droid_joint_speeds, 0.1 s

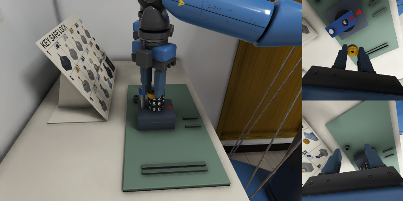R joints -8 17 87 0 -104 -66, 533 -155 162, 0 0 -100, -96 28 0, 60. L joints -19 21 81 0 -103 68, 537 58 164, 0 0 -100, -76 65 0, 28. Torso joints 815. Base. Camera 576 501 426, -7 -83 -55, -100 7 1

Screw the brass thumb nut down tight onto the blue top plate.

[0.25, -0.03, 0.04, 0.01, -0.02, 1.07, 0.36, -0.35, 0.06, -0.05, -0.03, -0.01, 1.68, 0.84, 0.000, 0.000, 0.000, 0.00]
